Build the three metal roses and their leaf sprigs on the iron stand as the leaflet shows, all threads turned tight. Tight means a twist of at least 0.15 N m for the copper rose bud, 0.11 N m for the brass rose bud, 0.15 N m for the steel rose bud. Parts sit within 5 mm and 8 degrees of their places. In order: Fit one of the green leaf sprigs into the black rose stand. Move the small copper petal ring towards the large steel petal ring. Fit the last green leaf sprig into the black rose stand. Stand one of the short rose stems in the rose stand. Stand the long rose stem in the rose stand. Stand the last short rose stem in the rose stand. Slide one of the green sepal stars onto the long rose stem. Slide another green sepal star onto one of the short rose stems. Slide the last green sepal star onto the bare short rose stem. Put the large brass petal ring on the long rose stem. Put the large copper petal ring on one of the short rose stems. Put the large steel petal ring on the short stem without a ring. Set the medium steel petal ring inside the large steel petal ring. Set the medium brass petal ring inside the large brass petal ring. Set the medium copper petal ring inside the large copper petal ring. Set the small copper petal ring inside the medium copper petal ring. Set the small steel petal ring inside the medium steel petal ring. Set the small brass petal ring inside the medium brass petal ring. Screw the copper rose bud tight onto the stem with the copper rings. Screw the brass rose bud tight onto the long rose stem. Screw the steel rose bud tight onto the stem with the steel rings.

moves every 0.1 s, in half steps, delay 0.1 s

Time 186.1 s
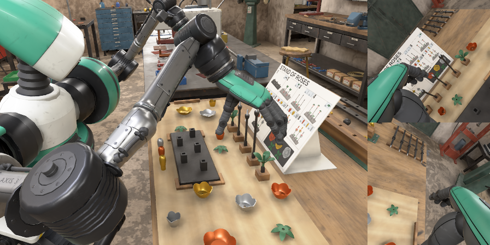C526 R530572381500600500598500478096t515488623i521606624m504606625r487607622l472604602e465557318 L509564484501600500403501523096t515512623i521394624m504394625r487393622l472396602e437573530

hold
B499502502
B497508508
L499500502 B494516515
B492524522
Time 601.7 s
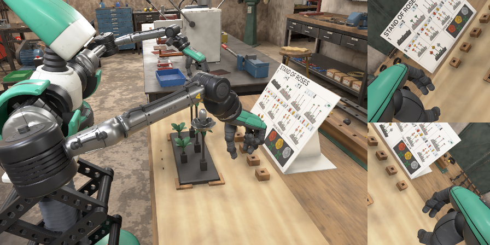C526 R531597403501600499584500555030t515524624i524569626m506569625r490540566l479539560e440560344 L510596556501600499404501529030t515476624i523431625m506431625r490460566l479461560e408563588

hold
hold
hold
hold
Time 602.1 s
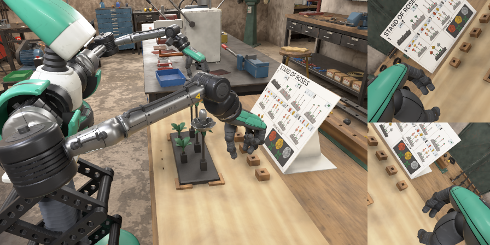C526 R531597403501600499584500555030t515524624i524569626m506569625r490540566l479539560e440560344 L510596556501600499404501529030t515476624i523431625m506431625r490460566l479461560e408563588

hold
hold
hold
hold
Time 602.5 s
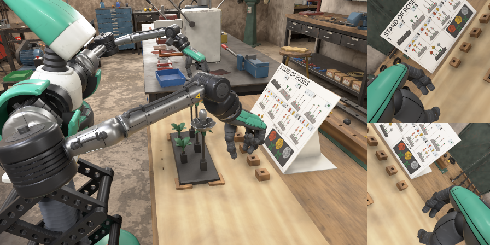C526 R531597403501600499584500555030t515524624i524569626m506569625r490540566l479539560e440560344 L510596556501600499404501529030t515476624i523431625m506431625r490460566l479461560e408563588

done
